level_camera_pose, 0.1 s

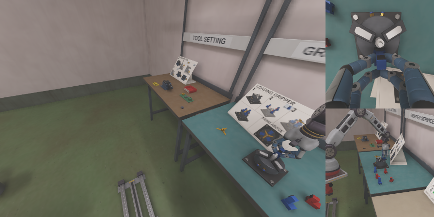R 596 500 306, -3 100 7, -43 -8 90, 9, tips 18 -12 146, 18 14 146, -18 5 143, -18 -5 143. Base. Camera 609, 0 60 80, 100 0 0
R649625327497600507457492590009t500500500i500500500m500500500r500500500 B500500500

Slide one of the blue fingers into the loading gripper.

R649625326497600507456493590000t500512495i500479490m500485492r500515492
